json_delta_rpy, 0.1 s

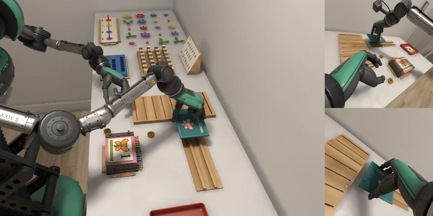R 691 -44 64, 1 0 -100, 100 6 1, 64, tips 16 -7 125, 15 99 126, 6 45 63, -10 43 56, -22 42 50. L 438 48 80, -12 -81 -57, -99 14 1, 33, tips 15 -23 124, 24 -71 126, 7 -71 125, -10 -40 66, -22 -39 60. Base. Camera 502 -804 719, 10 78 -62, 99 -11 2

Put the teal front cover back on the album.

{"right": {"position": {"x": -15.5, "y": -7.5, "z": 3.1}, "rotation": {"roll": -0.1, "pitch": -0.2, "yaw": 0.0}, "grip": 0.52}}
